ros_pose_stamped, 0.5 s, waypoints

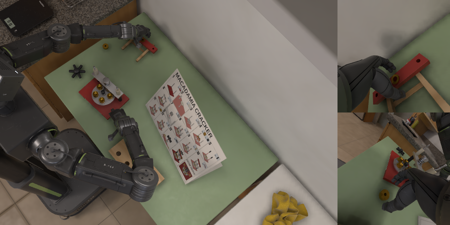R 345 -149 47, 1 0 -100, 19 98 0, 58, tips 12 4 105, 20 74 106, 5 74 105, -8 34 56, -18 33 50. L 721 104 29, 0 0 -100, -99 -11 0, 58, tips 12 -4 105, 20 -75 105, 6 -75 106, -8 -34 55, -18 -33 50. Base. Camera 155 -612 1550, 25 21 -94, 74 -67 4
right_pose: {position: {x: 0.3452, y: -0.1491, z: 0.0467}, orientation: {x: 0.095, y: 0.995, z: 0.002, w: 0.002}}
right_gripper: {position: 0.0575}
right_thumb: {thumb_x: 0.0122, thumb_y: 0.0041, thumb_z: 0.1047}
right_index: {index_x: 0.0200, index_y: 0.0742, index_z: 0.1056}
right_middle: {middle_x: 0.0051, middle_y: 0.0742, middle_z: 0.1054}
right_ring: {ring_x: -0.0083, ring_y: 0.0336, ring_z: 0.0556}
right_little: {little_x: -0.0180, little_y: 0.0326, little_z: 0.0499}
left_pose: {position: {x: 0.7205, y: 0.1043, z: 0.0294}, orientation: {x: -0.744, y: 0.668, z: 0.000, w: 0.000}}
left_gripper: {position: 0.0579}
left_thumb: {thumb_x: 0.0124, thumb_y: -0.0042, thumb_z: 0.1046}
left_index: {index_x: 0.0199, index_y: -0.0747, index_z: 0.1054}
left_middle: {middle_x: 0.0056, middle_y: -0.0748, middle_z: 0.1056}
left_ring: {ring_x: -0.0085, ring_y: -0.0338, ring_z: 0.0554}
left_little: {little_x: -0.0182, little_y: -0.0326, little_z: 0.0500}
base: {forward: 0.0000, left: 0.0000, turn_left: 0.000}

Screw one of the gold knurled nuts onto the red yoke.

right_pose: {position: {x: 0.3452, y: -0.1491, z: 0.0468}, orientation: {x: 0.095, y: 0.995, z: 0.002, w: 0.002}}
right_thumb: {thumb_x: 0.0126, thumb_y: 0.0033, thumb_z: 0.1048}
right_index: {index_x: 0.0200, index_y: 0.0744, index_z: 0.1056}
right_middle: {middle_x: 0.0051, middle_y: 0.0747, middle_z: 0.1054}
right_ring: {ring_x: -0.0083, ring_y: 0.0337, ring_z: 0.0551}
right_little: {little_x: -0.0175, little_y: 0.0327, little_z: 0.0493}
left_pose: {position: {x: 0.7204, y: 0.1038, z: 0.0273}, orientation: {x: -0.744, y: 0.669, z: 0.000, w: 0.000}}
left_gripper: {position: 0.0456}
left_thumb: {thumb_x: 0.0125, thumb_y: -0.0104, thumb_z: 0.1046}
left_index: {index_x: 0.0199, index_y: -0.0673, index_z: 0.1054}
left_middle: {middle_x: 0.0056, middle_y: -0.0675, middle_z: 0.1056}
left_little: {little_x: -0.0179, little_y: -0.0329, little_z: 0.0493}
base: {forward: 0.0001, left: 0.0000, turn_left: 0.000}
